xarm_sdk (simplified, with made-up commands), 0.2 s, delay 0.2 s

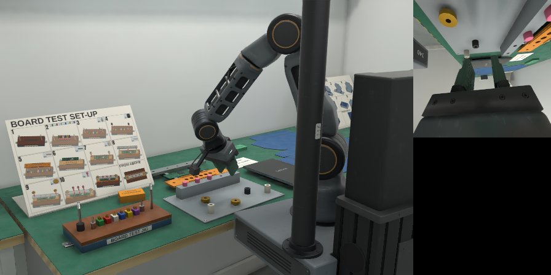R 356 106 910, 20 -53 -82, 94 35 0, 34. Base. Camera -693 756 1322, 85 -47 -25, -48 -88 -1
arm.set_servo_cartesian([355.6, 105.8, 910.4, -180.0, 34.7, 110.5])
arm.set_gripper_position(304)
base.move(0.0, 0.0, 0.0)

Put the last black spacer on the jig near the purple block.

arm.set_servo_cartesian([362.2, 33.0, 871.8, -180.0, 34.9, 100.8])
base.move(0.1, 0.0, 0.0)
